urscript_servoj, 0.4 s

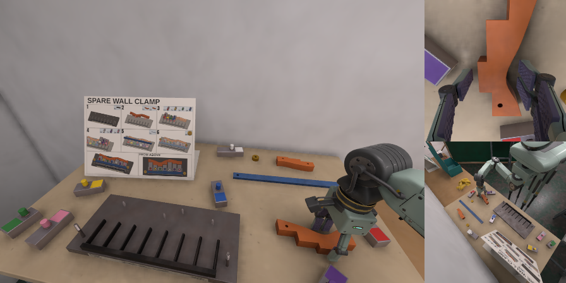R joints 91 100 -74 124 -72 97 -65, 563 -170 30, 0 0 -100, 98 19 0, 64. Torso joints 579. Base. Camera 241 28 479, 80 27 -54, 32 -95 0
servoj([1.5834, 1.7480, -1.2906, 2.1694, -1.2642, 1.6944, -1.1351])
rq_move(119)
set_torso([0.579])
set_base([0.000, 0.000, 0.0000])

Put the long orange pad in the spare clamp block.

servoj([1.5831, 1.7517, -1.2907, 2.1741, -1.2692, 1.6935, -1.1309])
rq_move(212)
